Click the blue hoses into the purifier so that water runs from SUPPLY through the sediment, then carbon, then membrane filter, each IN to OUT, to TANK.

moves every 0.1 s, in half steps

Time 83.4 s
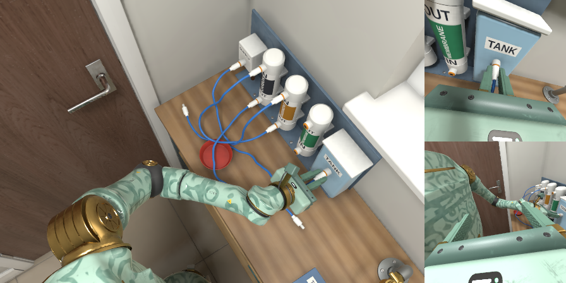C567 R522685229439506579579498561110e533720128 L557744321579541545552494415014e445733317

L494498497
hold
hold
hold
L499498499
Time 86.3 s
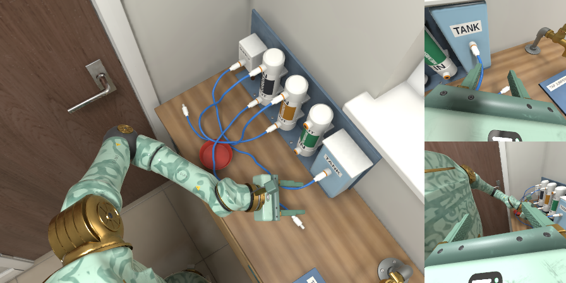C567 R522685229439506579579498561110e533720128 L543746306589545507497522402058e430717335

L495526482499538507500
L495528479496536507500
L497530480493536510500
L497534480490536510500
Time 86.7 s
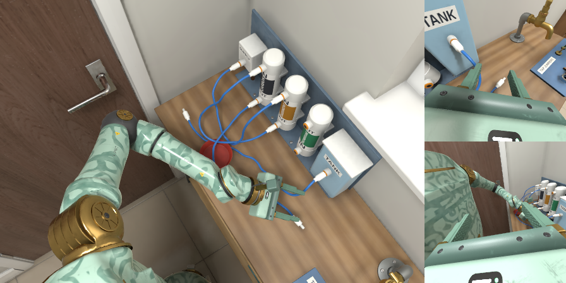C567 R522685229439506579579498561110e533720128 L543752303585550483470518406058e432708341

L498538482488534513500
L498542479486532514500
L501542482486528514500
L501542487489524514500
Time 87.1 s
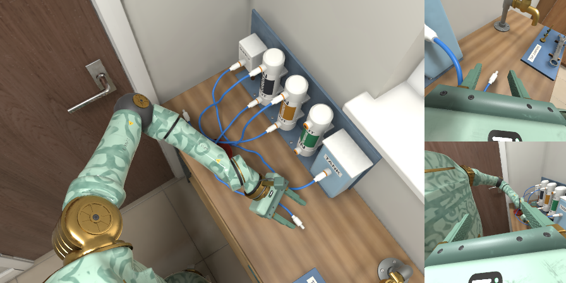C567 R523685229439506579579498561110e533720128 L543761299574555461450506414058e442697347

L501544493492518511500
L501544499495512509500e569464494
L499532496e538490492
Le513500496
